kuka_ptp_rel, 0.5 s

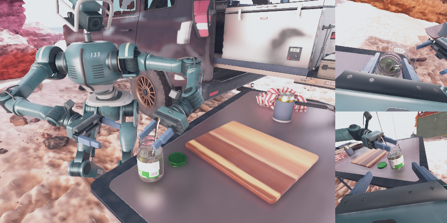R joints 71 6 -84 75 -84 12 -26, 524 229 123, 26 94 -21, 96 -27 -1, 110. L joints 77 75 -85 80 152 -40 105, 583 380 139, 66 -65 -39, -70 -71 0, 61. Torso joints 238. Camera 1089 481 464, -91 -8 -41, -7 100 -4

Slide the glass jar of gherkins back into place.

R: PTP_REL {A1 -0.08, A2 0.04, A3 0.00, A4 0.04, A5 0.01, A6 -0.05, A7 -0.08}
L: PTP_REL {A1 -6.58, A2 -1.92, A3 8.06, A4 -6.00, A5 -2.40, A6 -2.36, A7 0.34}
L: GRIP(51.2)
